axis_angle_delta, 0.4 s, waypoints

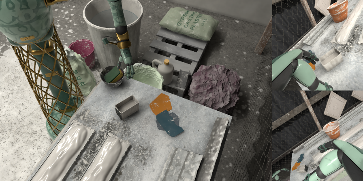R 407 -96 1210, -22 91 -35, 95 13 -27, 81, tips 13 -10 103, 18 89 104, 3 90 105. L 340 381 942, 8 -27 -96, -96 -29 0, 70, tips 13 2 104, 18 -80 105, 3 -81 105. Camera 1077 211 1789, -58 18 -80, 32 95 -2

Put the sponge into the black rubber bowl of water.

done
